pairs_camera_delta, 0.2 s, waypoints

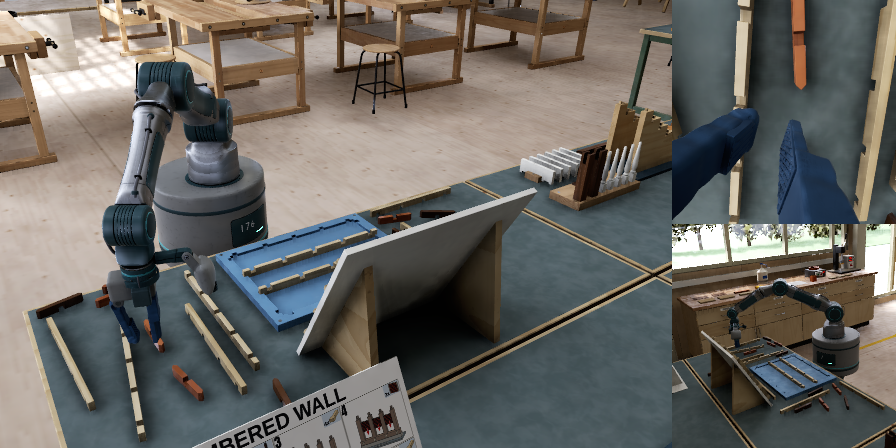R -368 220 1189, 1 88 48, 97 -13 20, 24. Base. Camera 825, 0 -88 -47

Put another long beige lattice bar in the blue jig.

position x=-30 y=+20 z=-18 rotation rx=-0.2 ry=-6.4 rz=-3.9 | base forward=+0 left=-1 turn_left=+0.0
